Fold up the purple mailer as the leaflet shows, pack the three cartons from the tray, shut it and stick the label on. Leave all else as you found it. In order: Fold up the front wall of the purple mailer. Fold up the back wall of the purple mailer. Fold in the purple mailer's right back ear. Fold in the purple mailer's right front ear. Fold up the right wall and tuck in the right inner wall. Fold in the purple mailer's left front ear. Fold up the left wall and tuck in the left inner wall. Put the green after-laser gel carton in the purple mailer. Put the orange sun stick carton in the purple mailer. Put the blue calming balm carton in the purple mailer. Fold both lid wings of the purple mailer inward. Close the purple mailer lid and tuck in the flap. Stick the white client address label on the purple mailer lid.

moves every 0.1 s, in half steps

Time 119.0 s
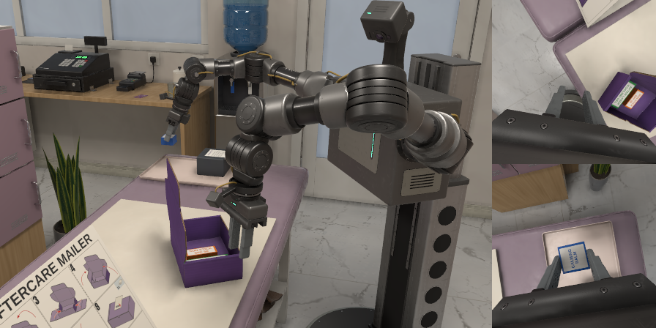C521 R429652709463592508519499598047e515580712 L500640480491600497447498585034e558550454

R541496382498484499500
R541496382498484499500 L500492500500502500500
R541494382498484499500 L500460504498508499500
R541496382499484497500 L498424508498516499500
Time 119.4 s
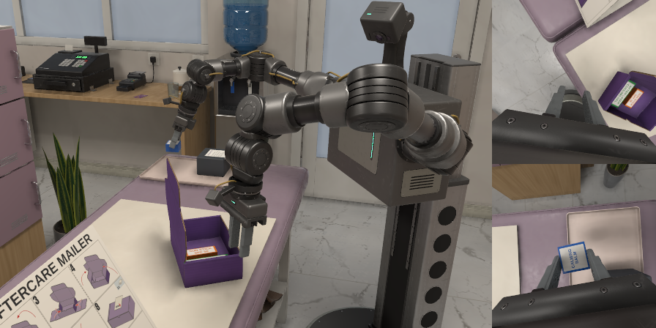C521 R437650686462592504508500600047e516580713 L500638480492600497449498586034e558549455

R541496382498484499500 L494402517498520499500
R542498383498484499500e473482472 L491402524499522497500
R542496383498484499500 L478414541499522497500
R541496382499484497500 L465428554498520499500
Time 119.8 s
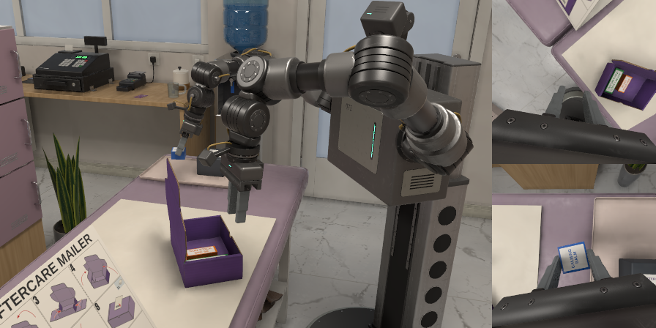C521 R445649664462592499498500600047e511577708 L497619485492600498462499592034e560538462

R541496382499484497500 L454444569498518499500
R541498382499484497500 L453456571498514499500
R541498385500484500500e457476437 L470474550e476482555
R541496382500484500500e456472430 L488490521500504500500
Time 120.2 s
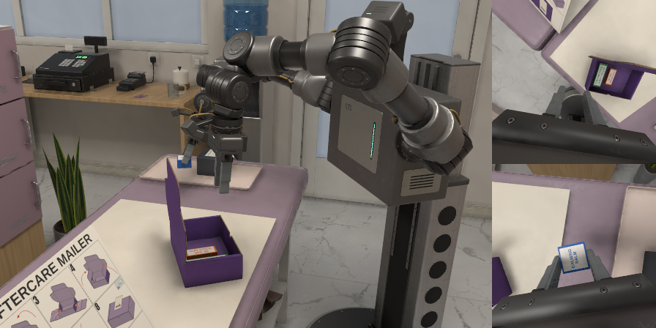C521 R452649641463593495487500599047e503573698 L489610497493600497471501596034e553533476

R541494380500484500500e456464419
R540494379498486499500e460456408
R535498384500488500500
R533504387500488500500
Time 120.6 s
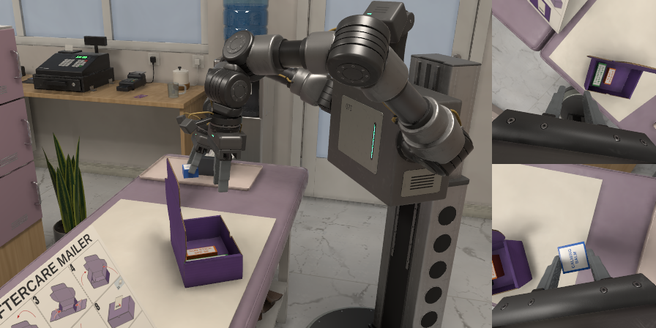C521 R460648618463592492478500597047e494565680 L489610497492600498472500596034e553533477

R530508386498490499500
R528510385498492499500
R525512381e474492377
R524514381500496500500
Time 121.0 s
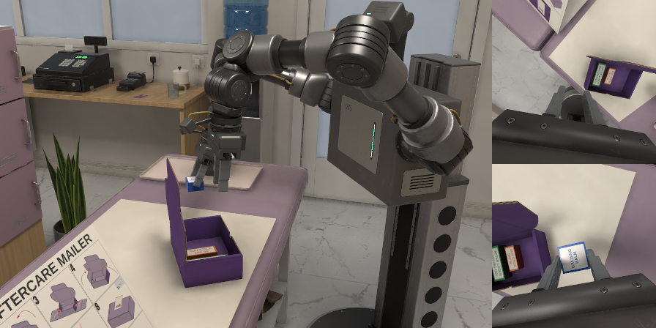C521 R465650595464593489473500596047e487564658 L489610497492600497472500596034e553533477

R519520381
R518522382
R516524383
R513528389
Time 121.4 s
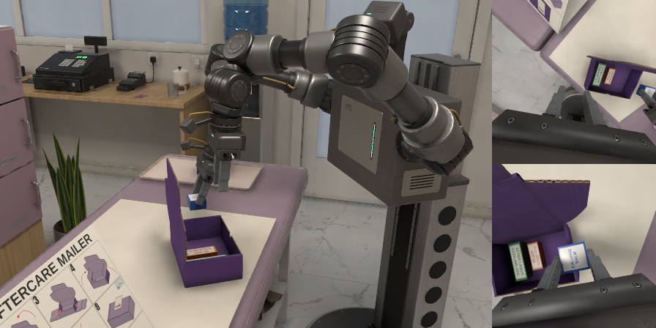C521 R468654572464593489472500596047e485566634 L489610497492600497472500596034e553533477

R510554409e505540401
R503580437e501556428
R499596469e496568456
R496594489e492576485
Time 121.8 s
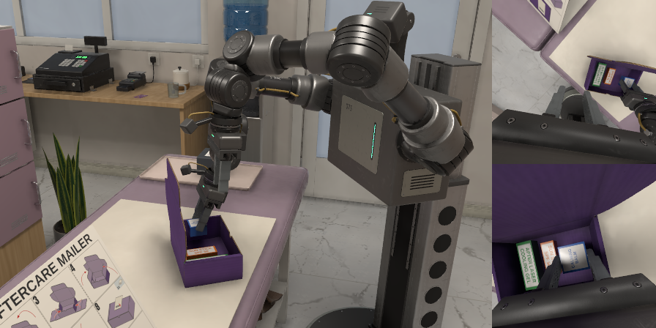C521 R469668557464593490472500596047e486576618 L489610497492600498472500596034e553533477

R496574500e492566498
R496548503
R499524502
hold
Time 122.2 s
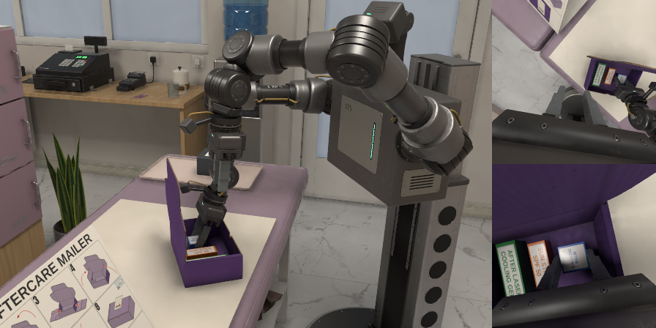C521 R469679557464593489472500596047e485586618 L489610497492600497472500596034e553533477

hold
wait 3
R501500503
hold
R501500503
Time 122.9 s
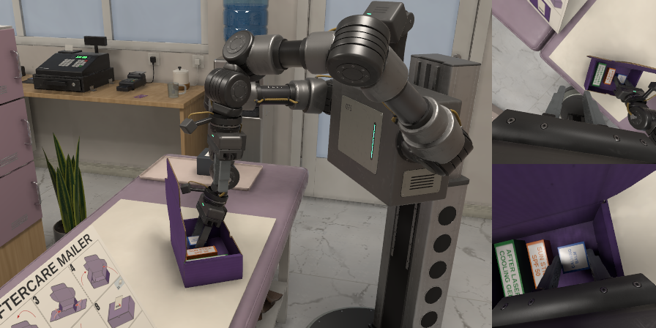C521 R469679558464593489471500596047e485586618 L489610497492600498472500596034e553533477

hold
hold
hold
R500500500500500500511
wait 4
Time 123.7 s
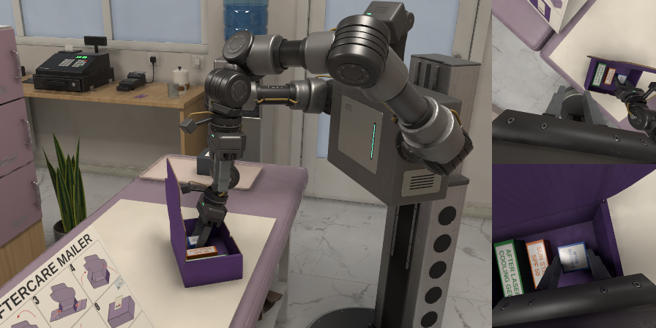C521 R469679558464593489471500596054e485586618 L489610497492600497472500596034e553533477

hold
hold
hold
R504474502
R509432504
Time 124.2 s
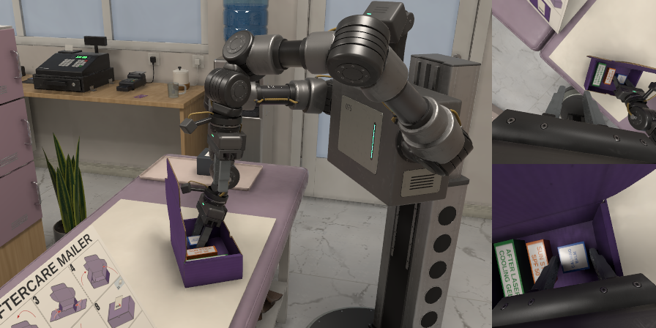C521 R469678558464593489471500596058e485585618 L489610497492600498472500596034e553533477

R514396509501498498497
R515386516502492496500 L502498501
R512390530504484495500
R509402546506474492494
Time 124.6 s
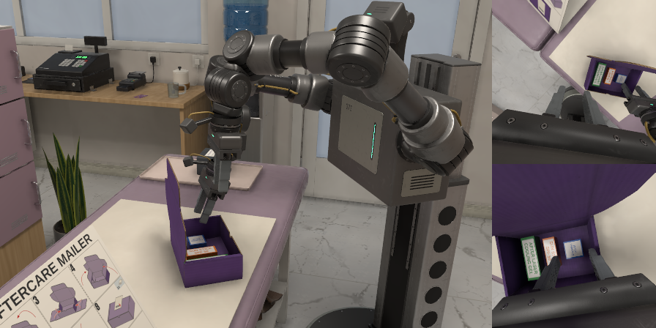C521 R472657561466593488466500594055e485570624 L489610497492600498472500596034e553533477

R507416559508466488487e509430584
R505426564508462488500e515430585
R503432563508460488495e521432581
R500438555508458488500e519448576
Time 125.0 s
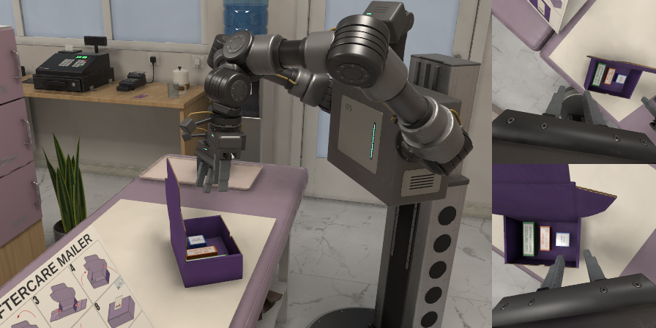C521 R473642573475596485445498583037e488557640 L489610497492600498472500596034e553533477

R493446548505458489500e517466566
R486454538503458493500
R482462529501460494500
R476466522500460496500
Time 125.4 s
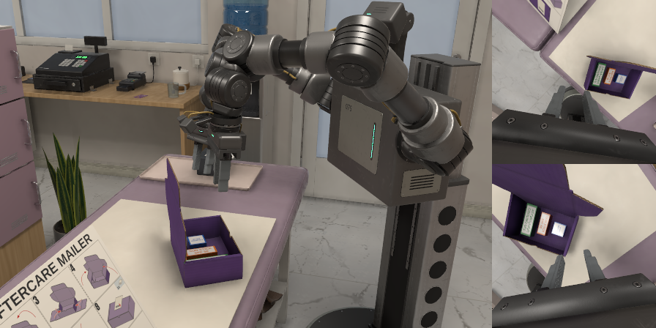C521 R471633581485597482423500564037e491552652 L489610497492600497472500596034e553533477

R474470518500458496500 L484500515
R471474515499458497500 L456500541
R471474515497458496500 L434500564
R470476517497460496500 L425500575
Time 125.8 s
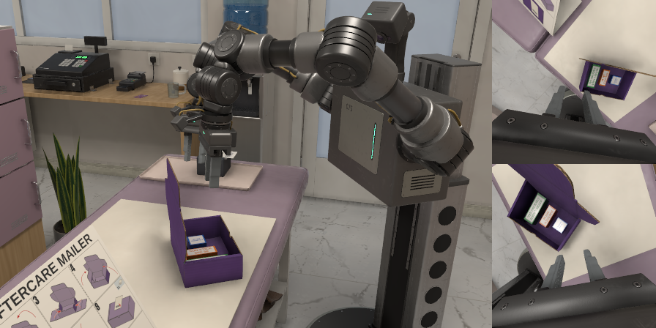C521 R465627584493597479408503540037e492551656 L482610504493600498472500596034e547535485

R472474518497460496500 L424498577
R473472516499458497500 L425498575
R470472512498458499500 L425500573
R467474509496458498500 L424502570
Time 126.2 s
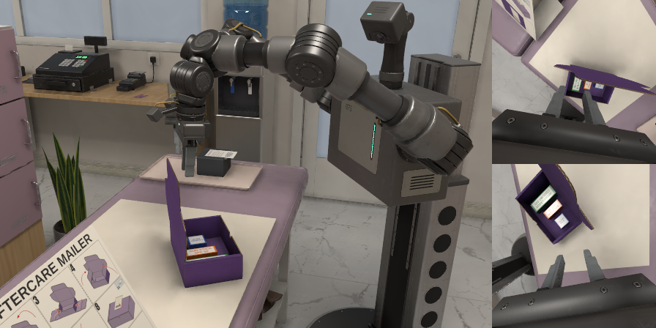C521 R460622587502597476401505513037e494548655 L468609519493600498471500596034e536541509

R458478504494458499500 L439500558
R450482498492460503500 L467498533
R443484489488462506500 L489498508
R439486480488462507500
